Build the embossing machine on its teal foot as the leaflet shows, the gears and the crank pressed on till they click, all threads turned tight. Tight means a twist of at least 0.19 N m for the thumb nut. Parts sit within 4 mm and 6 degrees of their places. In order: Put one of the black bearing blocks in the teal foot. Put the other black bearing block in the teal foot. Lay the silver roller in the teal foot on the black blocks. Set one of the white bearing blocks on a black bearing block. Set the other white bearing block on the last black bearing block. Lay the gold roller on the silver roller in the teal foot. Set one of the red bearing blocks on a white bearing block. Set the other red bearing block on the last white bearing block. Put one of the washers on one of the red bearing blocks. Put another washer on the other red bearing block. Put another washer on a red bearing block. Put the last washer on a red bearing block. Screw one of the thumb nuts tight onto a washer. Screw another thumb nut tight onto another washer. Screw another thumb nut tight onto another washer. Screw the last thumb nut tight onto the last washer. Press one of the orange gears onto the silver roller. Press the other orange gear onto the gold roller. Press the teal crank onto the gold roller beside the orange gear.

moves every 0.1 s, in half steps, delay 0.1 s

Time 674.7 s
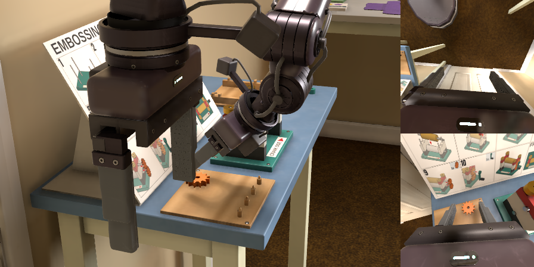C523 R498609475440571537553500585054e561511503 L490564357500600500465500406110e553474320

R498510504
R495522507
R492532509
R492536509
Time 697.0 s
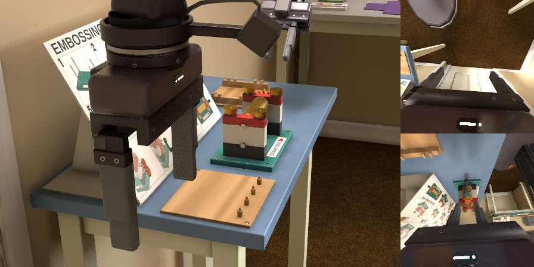C523 R538586553475570433594501465031e610511548 L490564357500600500465500406110e553475320

Re489498499
hold
hold
hold
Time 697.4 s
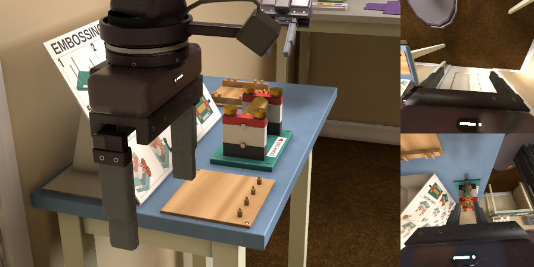C523 R538585554475570433594501465031e609509547 L490564357500600500465500406110e553475320

hold
hold
R505500496
hold
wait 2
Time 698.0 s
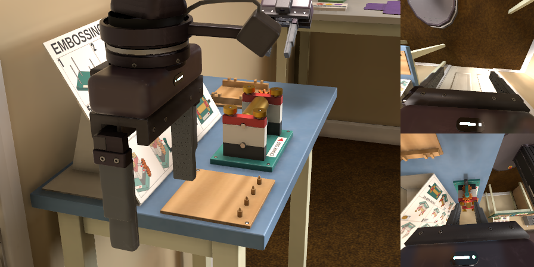C523 R539585554475570433594501466031e609509548 L490564357500600500465500406110e553475320

hold
hold
hold
hold
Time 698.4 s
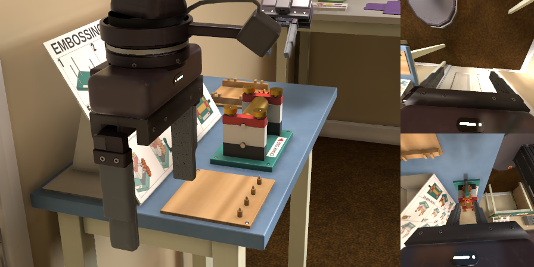C523 R539585554475570433594500466031e609509548 L490564357500600500465500406110e553475320

hold
hold
hold
hold
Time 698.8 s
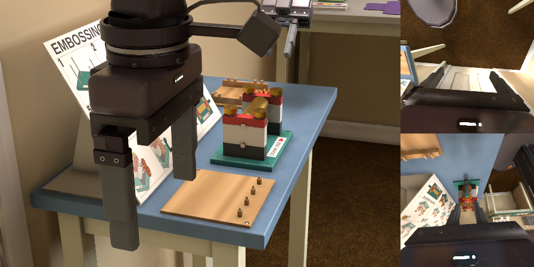C523 R539585554475570433594500466031e609509548 L490564357500600500465500406110e553475320

done
